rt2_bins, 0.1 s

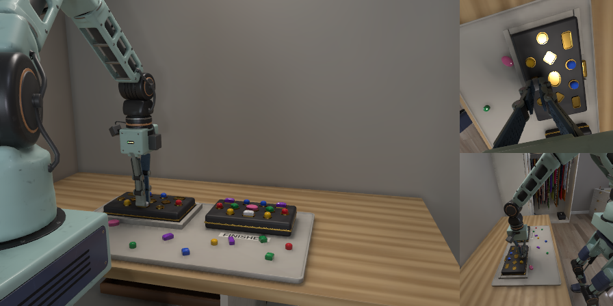R 576 83 69, 0 0 -100, 100 -1 0, 11. Base. Camera -350 -375 417, 95 23 -23, 24 -97 0

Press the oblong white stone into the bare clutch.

0 128 128 128 128 128 128 254 128 128 128
